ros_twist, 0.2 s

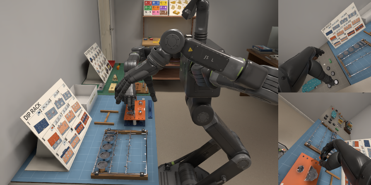R 352 89 127, 1 0 -100, 3 100 0, 22, tips 16 28 124, 24 65 126, 6 65 125, -10 43 56, -22 42 51. L 305 473 370, 0 0 -100, -100 0 0, 96, tips 15 12 123, 21 -106 124, 4 -106 125, -13 -107 122, -28 -104 102. Base. Camera 274 1121 687, 3 -91 -42, -100 -4 0

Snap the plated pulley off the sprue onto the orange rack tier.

right_twist: {linear: {x: -0.040, y: -0.106, z: 0.007}, angular: {x: -0.02, y: 0.03, z: 0.72}}
right_gripper: {position: 0.007}
right_thumb: {thumb_x: -0.004, thumb_y: -0.007, thumb_z: 0.002}
right_index: {index_x: -0.001, index_y: 0.005, index_z: 0.003}
right_middle: {middle_x: 0.000, middle_y: 0.000, middle_z: 0.000}
right_ring: {ring_x: 0.000, ring_y: 0.000, ring_z: 0.000}
right_little: {little_x: 0.000, little_y: 0.000, little_z: 0.000}
left_twist: {linear: {x: 0.000, y: 0.000, z: 0.000}, angular: {x: 0.00, y: 0.00, z: 0.00}}
left_gripper: {position: 0.096}
left_thumb: {thumb_x: 0.000, thumb_y: 0.000, thumb_z: 0.000}
left_index: {index_x: 0.000, index_y: 0.000, index_z: 0.000}
left_middle: {middle_x: 0.000, middle_y: 0.000, middle_z: 0.000}
left_ring: {ring_x: 0.000, ring_y: 0.000, ring_z: 0.000}
left_little: {little_x: 0.000, little_y: 0.000, little_z: 0.000}
cmd_vel: {linear: {x: 0.000, y: 0.000}, angular: {z: 0.00}}
